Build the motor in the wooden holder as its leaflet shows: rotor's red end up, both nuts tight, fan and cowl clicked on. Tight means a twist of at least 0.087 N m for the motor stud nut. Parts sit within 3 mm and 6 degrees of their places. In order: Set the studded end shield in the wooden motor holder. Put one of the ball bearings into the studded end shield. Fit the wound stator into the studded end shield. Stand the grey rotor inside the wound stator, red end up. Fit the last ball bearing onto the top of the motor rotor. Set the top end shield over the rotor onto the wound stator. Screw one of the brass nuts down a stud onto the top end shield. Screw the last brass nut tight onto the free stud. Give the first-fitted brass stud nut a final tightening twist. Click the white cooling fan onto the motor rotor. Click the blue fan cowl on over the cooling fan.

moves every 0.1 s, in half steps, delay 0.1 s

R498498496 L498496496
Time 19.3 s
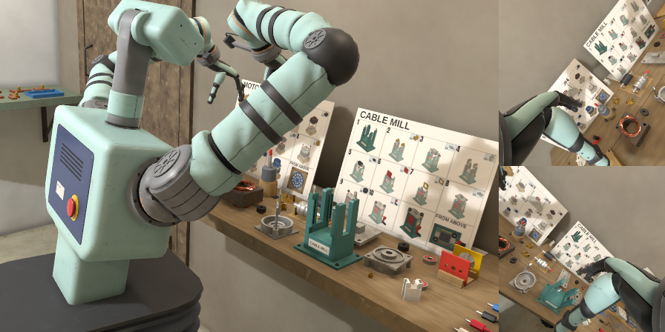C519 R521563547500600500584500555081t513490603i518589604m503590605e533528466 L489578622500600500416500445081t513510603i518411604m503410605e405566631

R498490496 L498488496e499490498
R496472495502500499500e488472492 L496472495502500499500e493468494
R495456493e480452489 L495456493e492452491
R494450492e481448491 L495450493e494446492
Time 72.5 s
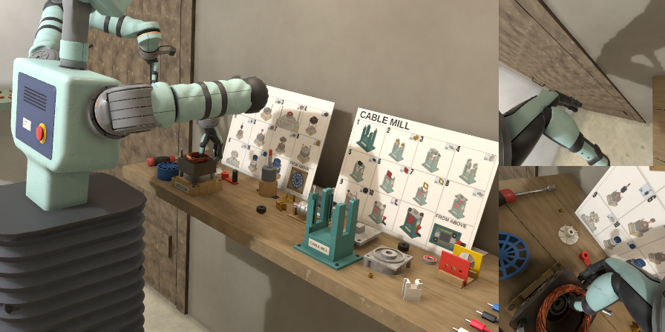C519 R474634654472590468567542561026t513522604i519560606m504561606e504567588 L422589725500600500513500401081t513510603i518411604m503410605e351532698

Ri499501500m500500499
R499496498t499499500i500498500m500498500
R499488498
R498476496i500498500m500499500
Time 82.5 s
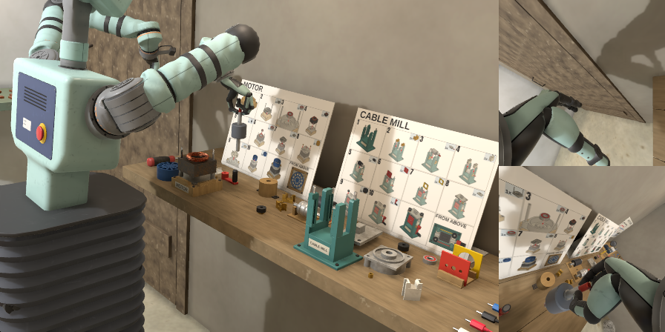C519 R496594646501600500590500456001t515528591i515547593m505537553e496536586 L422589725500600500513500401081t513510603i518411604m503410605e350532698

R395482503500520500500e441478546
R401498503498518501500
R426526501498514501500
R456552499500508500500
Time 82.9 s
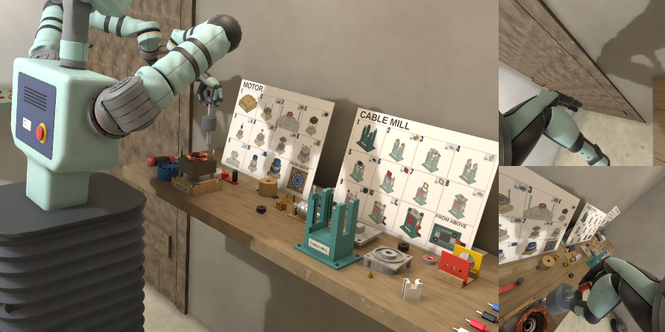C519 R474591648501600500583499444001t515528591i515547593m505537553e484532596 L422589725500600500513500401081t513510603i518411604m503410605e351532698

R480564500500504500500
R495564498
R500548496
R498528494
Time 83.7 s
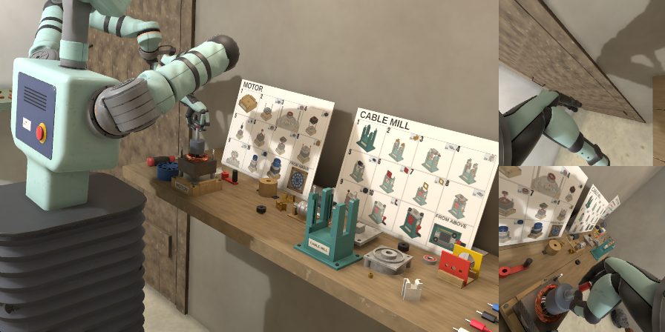C519 R468609648502600499580498441001t515528591i515547593m505537553e485545603 L422589725500600500513500401081t513510603i518411604m503410605e350532698

hold
hold
R500494496
hold
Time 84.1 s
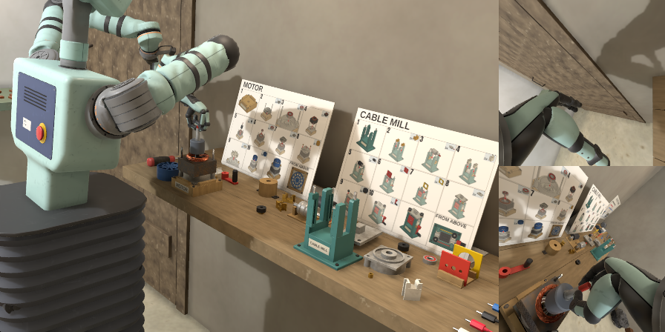C519 R468609648501600499581498441001t515528591i515547593m505537553e485545603 L422589725500600500513500401081t513510603i518411604m503410605e351532698

hold
R501496497
R501498497499500498500
R500502496
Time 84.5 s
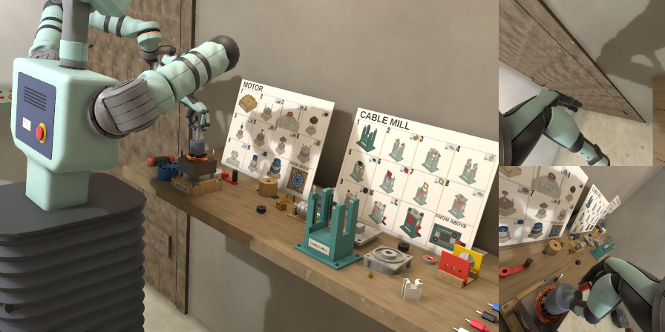C519 R468610648502600499580498441001t515528591i515547593m505537553e485545603 L422589725500600500513500401081t513510603i518411604m503410605e351532698

R498508496
R498514496
R498518496
R498516496
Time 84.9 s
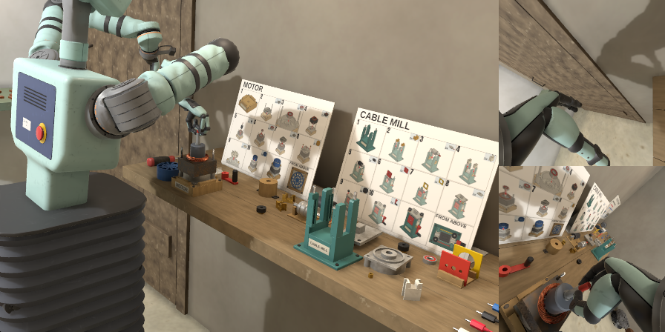C519 R468613648502600498580497441001t515528591i515547593m505537553e485547604 L422589725500600500513500401081t513510603i518411604m503410605e351532698

R500510496
hold
hold
hold
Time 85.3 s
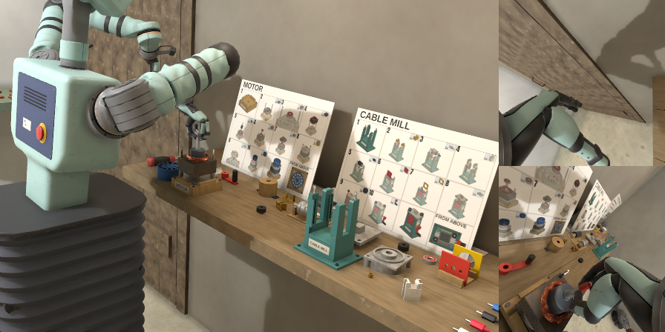C519 R468616648502600498581497441001t515528591i515547593m505537553e485550604 L422589725500600500513500401081t513510603i518411604m503410605e351532698

R498498496
R498502496
R499510498e502522506
R501518497t503520486i506479481m500501499e506528504
R500520496e502524506
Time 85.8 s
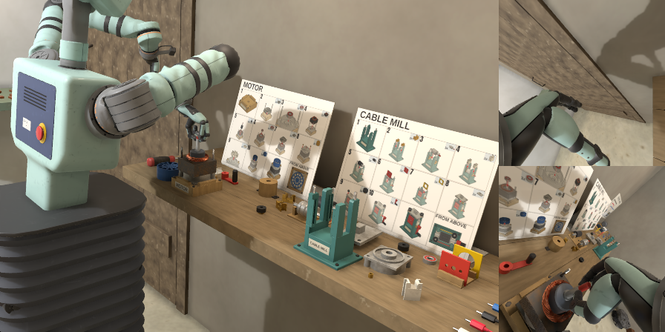C519 R468618648502600498580497441001t515528591i515547593m505537553e486552605 L422589725500600500513500401081t513510603i518411604m503410605e351532698

R498518496e500516504
R498512496e496510506
R498504496
R498498496
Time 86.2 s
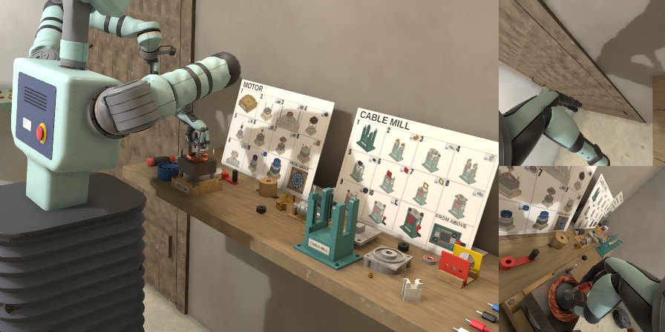C519 R468624648502600498580497441002t515528591i515547593m505538552e486556606 L422589725500600500513500401081t513510603i518411604m503410605e351532698

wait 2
R500498496t501516491i504483487
Rt500506497i501493496
Rt500499500i500501500
Rt500498500
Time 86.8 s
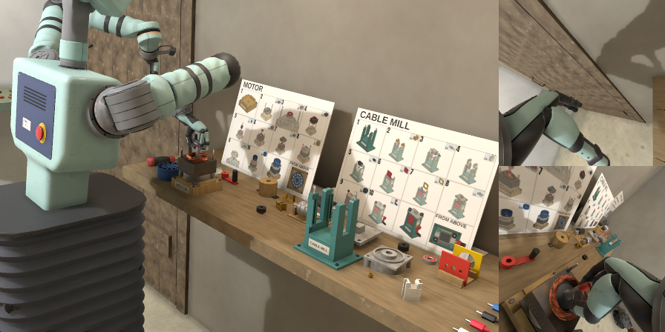C519 R468624648502600499580497441002t515528591i515547593m505538552e486556606 L422589725500600500513500401081t513510603i518411604m503410605e351532698

Rt500498500i500502500
Rt500498500i500502500
Rt500495500i499507499m500500502
Rt499492500i499510499m500499505
Rt499495500i499507499
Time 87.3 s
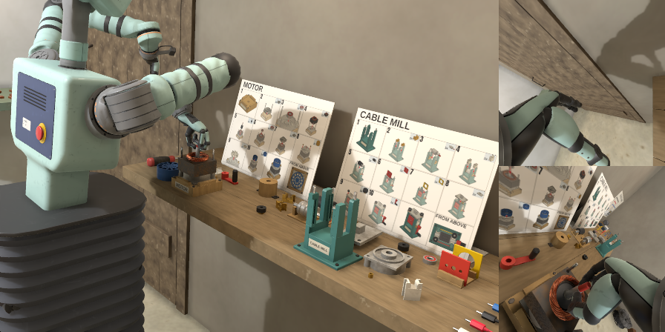C519 R468624648502600498580497441007t515525591i515551593m505538553e486556606 L422589725500600500513500401081t513510603i518411604m503410605e351532698

Rt499499499m500500505
R499496498m500500505
R499486498m500500505
R501474497
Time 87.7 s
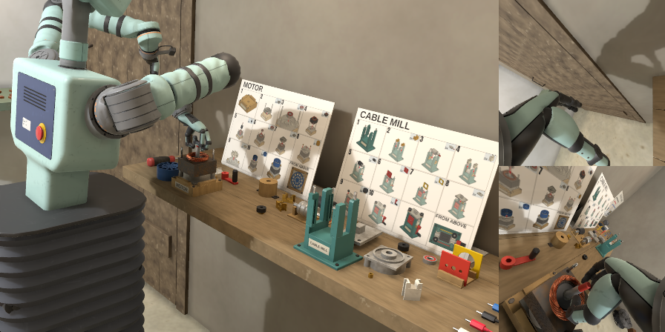C519 R468624648502600498580497441014t515520590i514558592m505537559e486556606 L422589725500600500513500401081t513510603i518411604m503410605e351532698

R500458496
R498446496
R499454498
R501468497
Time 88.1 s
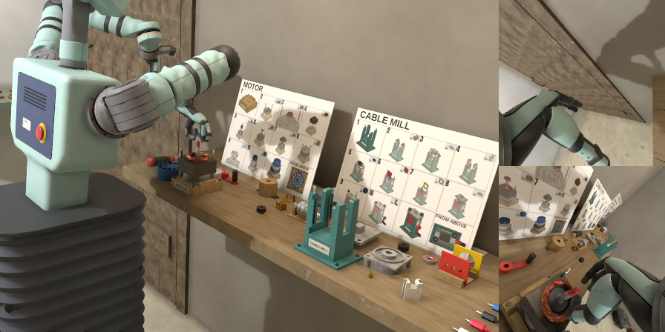C519 R468616648502600499581497441014t514521590i514558592m505537562e485550604 L422589725500600500513500401081t513510603i518411604m503410605e351532698

hold
R498494496
hold
hold
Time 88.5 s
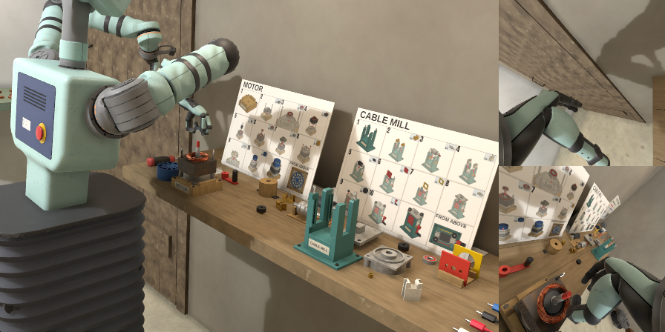C519 R468612648502600498581497441014t514521590i514558592m505537562e485547604 L422589725500600500513500401081t513510603i518411604m503410605e351532698

hold
Rt500498504i500503505m500500504
Rt500490511i500513512m499503519
Rt500478514i501524513m498522537
Rt500474510i503524508m498544538
Rt499479503i504518500m499545523
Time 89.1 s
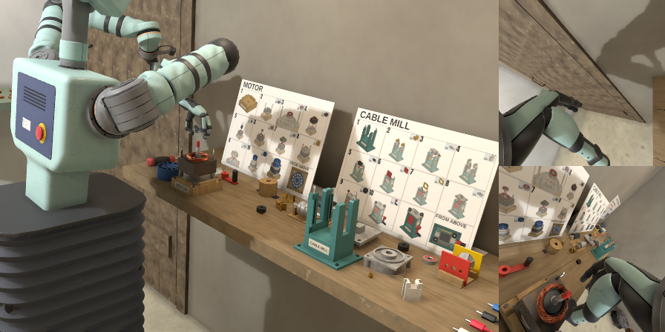C519 R468612648502600498581497441031t515512601i514572604m504540582e485547604 L422589725500600500513500401081t513510603i518411604m503410605e351532698

Rt498489499m500531508
Rt498494499m500517500
Rt499497499
hold
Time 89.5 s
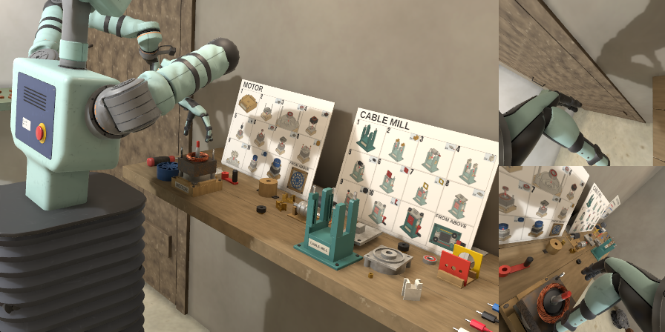C519 R468612648502600498580497441081t513491604i517586605m503585606e485547604 L422589725500600500513500401081t513510603i518411604m503410605e351532698

R503496497t500504501i500498500m500498499
R508488492500498500500t500510501i500493500m500491500
R518480486500496500500t500513501i500490500m500488500
R542480471500490500500t500512500m500487500
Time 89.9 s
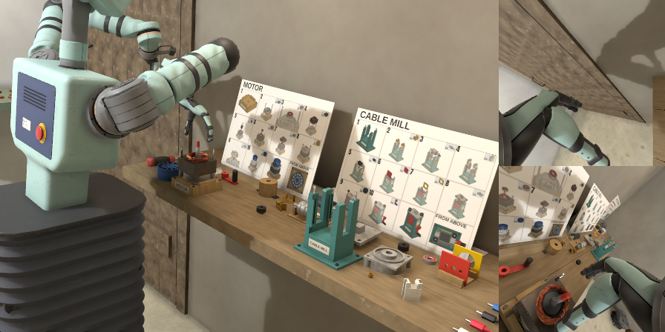C519 R469611648502600498581497441079t513493604i517583606m503586605e485546603 L422589725500600500513500401081t513510603i518411604m503410605e351532698

R564484456500484500500t500510500i500492499m500488500e553488445
R581490446500480500500t500501500i501500500m500499500
R590496440501478502500t500512500i500491500m500496500
R592498440501478502500t500503500i500498500
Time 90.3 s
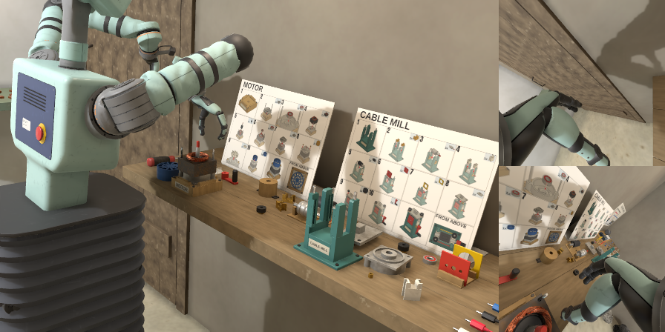C519 R482609640502600499587498451054t513506605i517573605m503572605e496543591 L422589725500600500513500401081t513510603i518411604m503410605e351533698

R590502440500478500500t500504500i500496500m500495500
R590504440499476498500t500506500i500496500
R590506440500476500500t501520496i500486498m500494499e539512403
R591508442500478500500t500503500i500498500m500498500
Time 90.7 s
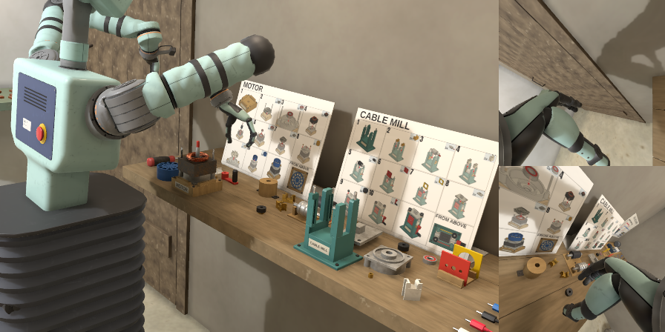C519 R502609627501600500594499467045t513511605i518569606m503569605e507541570 L422589725500600500513500401081t513510603i518411604m503410605e350533698

R592510440500478500500t500494500i500503500
R590512440500478500500m500502500
R590512440500478500500m500501500
R588514441500478500500
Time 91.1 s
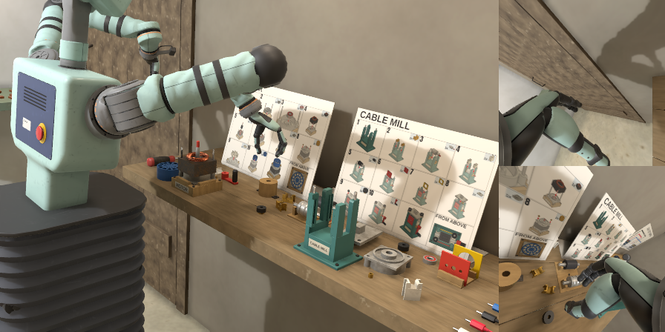C519 R522612614500600500599500484041t513514604i518567605m503567605e512544548 L422589725500600500513500401081t513510603i518411604m503410605e351532698

R589516443500478500500t500499500
R589518443500478500500
R589518443500478500500
R589522443500478500500
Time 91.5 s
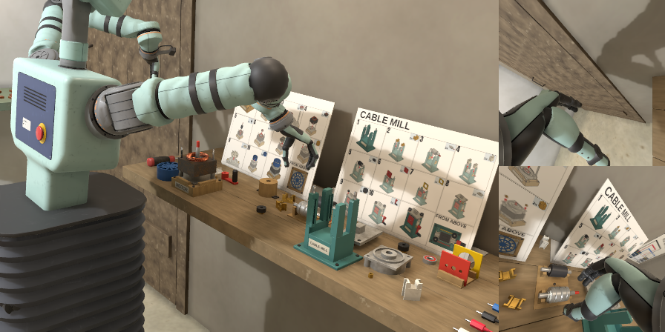C519 R542616601499600499600501501044t513511604i518568605m503568605e511549529 L422589725500600500513500401081t513510603i518411604m503410605e351532698

R587526444500478500500
R579528449502480499500
R566528457502482499500
R545526472500488500500
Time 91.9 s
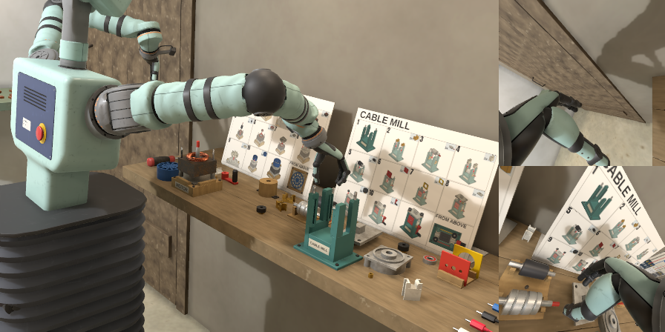C519 R561623589499600499598502518044t513511604i518568605m503568605e510553520 L422589725500600500513500401081t513510603i518411604m503410605e351532698

R521520487
R507510497502498499500
hold
hold
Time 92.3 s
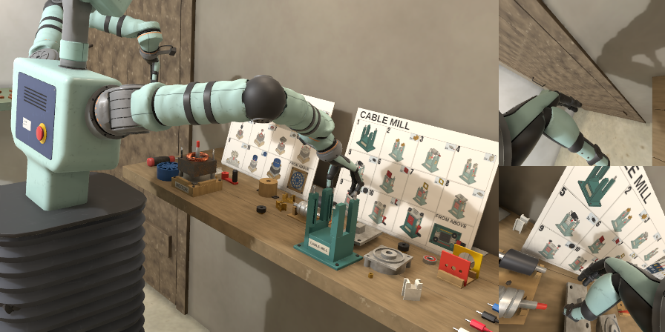C519 R568628584498600499597502524044t513511604i518568605m503568605e510556519 L422589725500600500513500401081t513510603i518411604m503410605e351532698

hold
hold
R497498499
R496498500
R494498502
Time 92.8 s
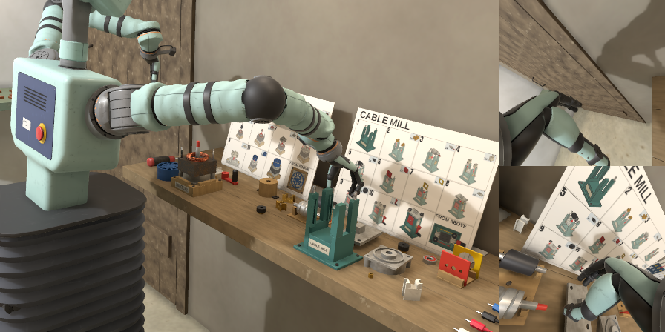C519 R567628585499600499597502524044t513511604i518568605m503568605e510556519 L422589725500600500513500401081t513510603i518411604m503410605e351532698

hold
hold
hold
B500497500
B500488500
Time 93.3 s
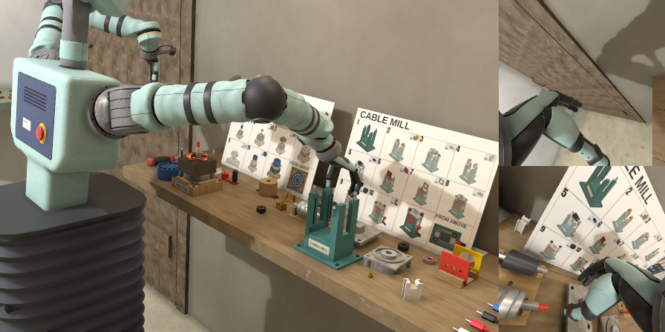C519 R567628585499600499597502524044t513511604i518568605m503568605e510556519 L422589725500600500513500401081t513510603i518411604m503410605e351532698

B501474500
B501462500
B501452500
B501444500
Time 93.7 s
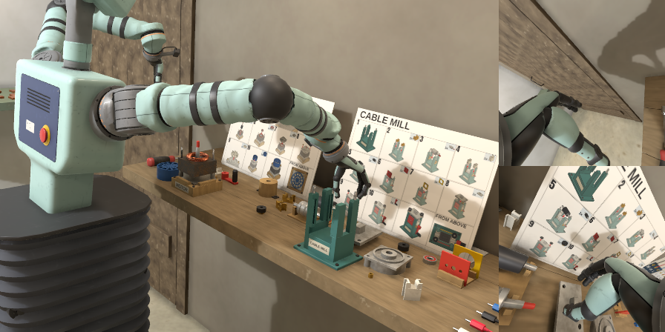C519 R573627579499600499597501524044t513511604i518568605m503568605e517556511 L428590719501600499513499401081t513510603i518411604m503410605e358532691

B501439500
B501439500
B501442500
B501447499
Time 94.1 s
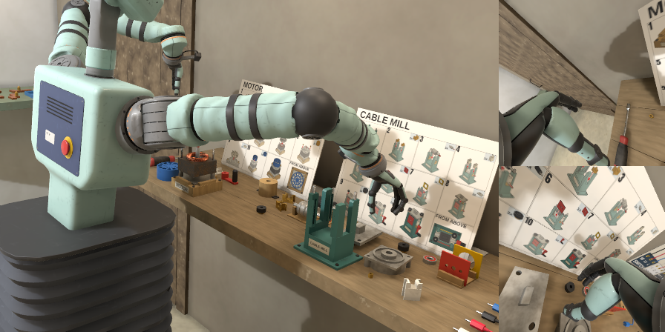C519 R592628558499600499597502524044t513511604i518568605m503568605e534556492 L447589698500600500513500401081t513510603i518411604m503410605e375532672

B501456499
B501467500
B501480500
hold
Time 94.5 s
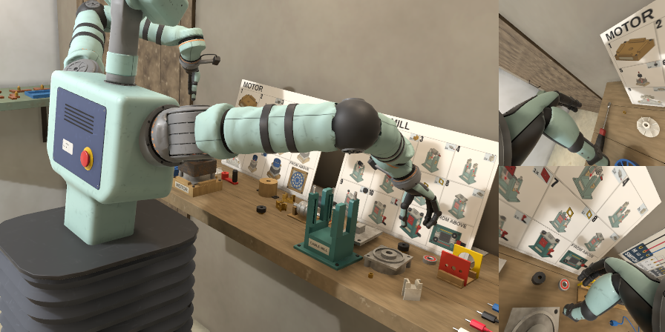C519 R606628543498600500597502524044t513511604i518568605m503568605e548556478 L461589683500600500512500401081t513510603i518411604m503410605e388532657

hold
hold
hold
hold
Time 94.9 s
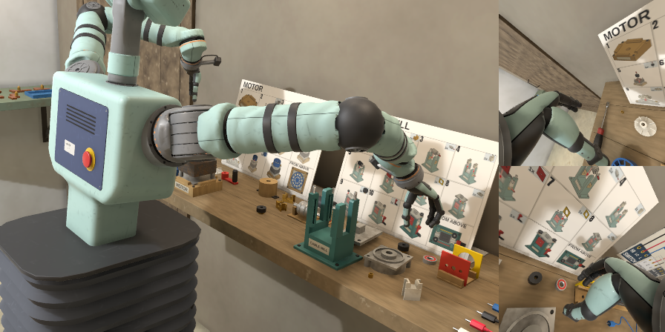C519 R606627543499600499597501524044t513511604i518568605m503568605e549556477 L461590683500600499513499401081t513510603i518411604m503410605e389532656

hold
hold
hold
hold
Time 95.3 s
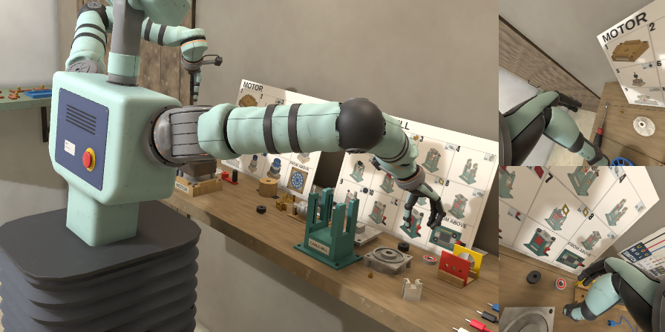C519 R607628542498600499597502524044t513511604i518568605m503568605e549556477 L462589682500600500512500401081t513510603i518411604m503410605e390532656

R498502510
R503514518
R513534531
R524550537501500497500
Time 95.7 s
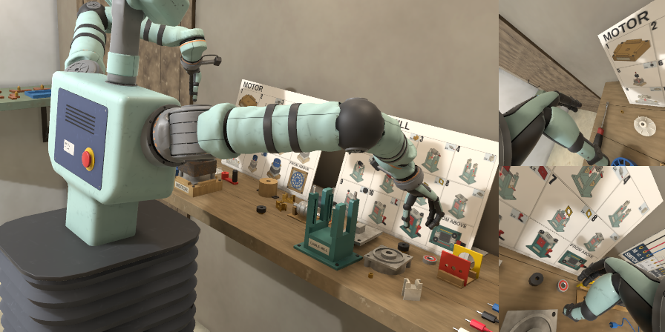C519 R607630545499600499597502524044t513511604i518568605m503568605e550557479 L461589683500600500513500401081t513510603i518411604m503410605e390532656

R536558519
R543558499501500497500
R532544489
R517526489
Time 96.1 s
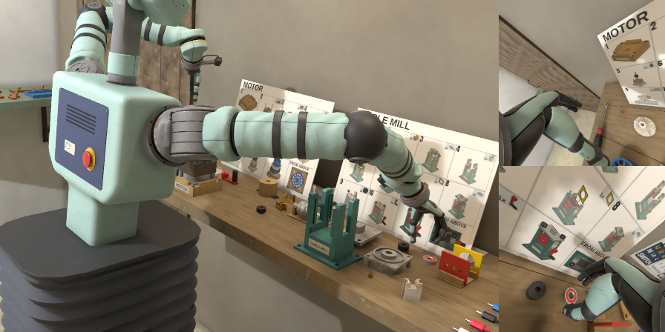C519 R615642549499600500597501524044t513511604i518568605m503568605e554565488 L461589683500600500512500401081t513510603i518411604m503410605e390532656

R506508493501500497500
R499500498
hold
hold
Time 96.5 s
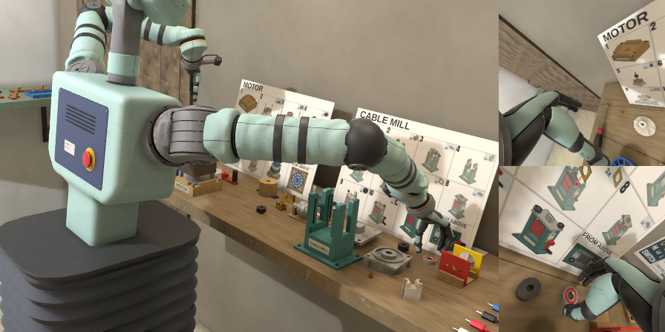C519 R617646548500600500597500524044t513511604i518568605m503568605e554568489 L461589683500600500513500401081t513510603i518411604m503410605e390532656

hold
hold
R499496498
R499494498
hold
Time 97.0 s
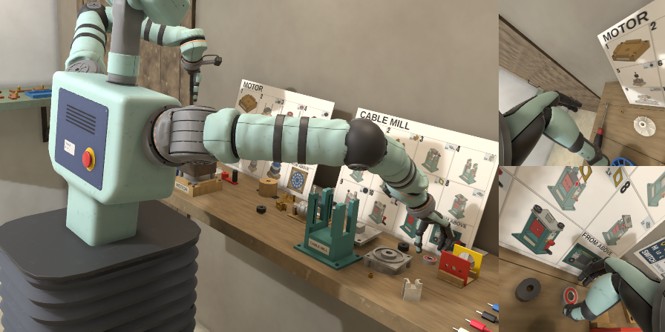C519 R617646548500600500597500524044t513511604i518568605m503568605e554568489 L461589683500600500513500401081t513510603i518411604m503410605e390532656

hold
hold
R499502498
R498508496
R498512496
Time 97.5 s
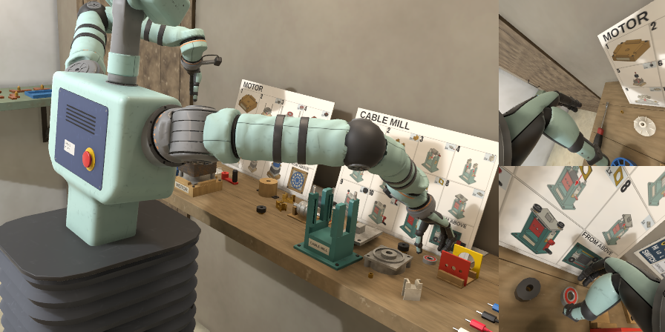C519 R617647548500600500597500524044t513511604i518568605m503568605e554568489 L461589683500600500513500401081t513510603i518411604m503410605e390532656

R499514498
R497514499
R497514499
hold
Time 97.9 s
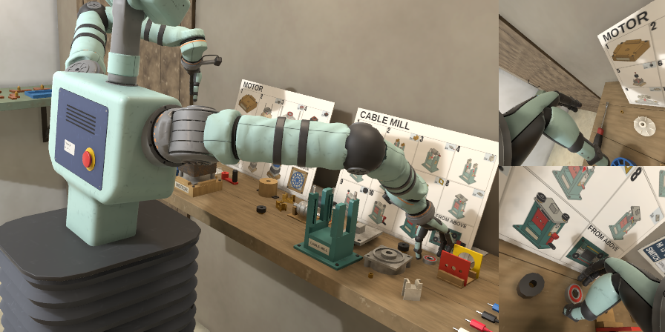C519 R617650547500600500597500524044t513511604i518568605m503568605e554570490 L461589683500600500513500401081t513510603i518411604m503410605e390532656

hold
hold
Rt500505500i500495500m500495500
hold
Rt500505500i500495500m500495500
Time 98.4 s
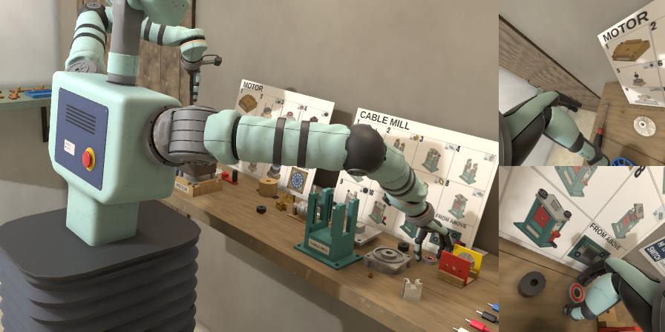C519 R617651548500600500597500524040t513513604i518565605m503565605e554571490 L461589683500600500513500401081t513510603i518411604m503410605e390532656

Rt500504500i500495500m500495500
R497498499t500504500i500495500m500495500
Rt500504500i500495500m500495500
Rt500504500i500495500m500495500
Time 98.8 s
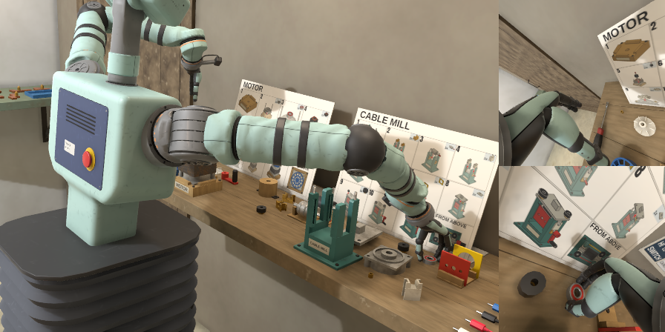C519 R617651548500600500597500524029t513517604i518559605m503559605e555571490 L461589683500600500513500401081t513510603i518411604m503410605e390532656

Rt500501500i500499500m501500500
Rt500505499i500497499m500500499
Rt500509498i500496499m500499499
Rm500498499
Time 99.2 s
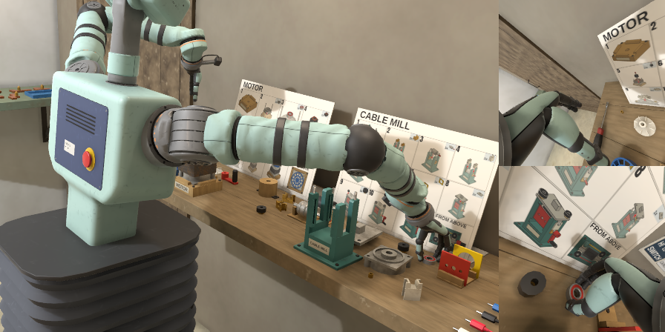C519 R617651547500600500597500524028t513518605i518558605m504559605e555571490 L461589683500600500513500401081t513510603i518411604m503410605e390532656

Ri500494499m500496500
R497490499
R497482499t501507499
R498464501m500497499
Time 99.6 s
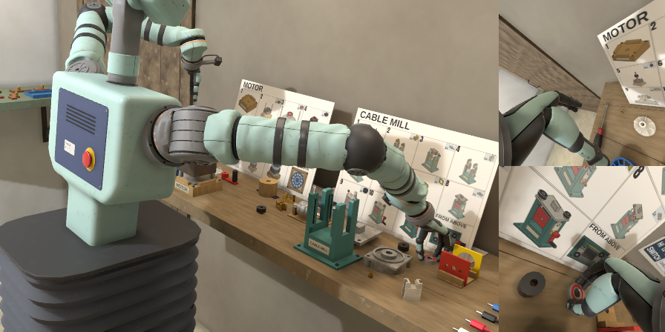C519 R617650547500600500597500524026t513519604i518558605m503558606e554571490 L461589683500600500513500401081t513510603i518411604m503410605e390532656

R497444499
R489430494
R472420490
R460424487
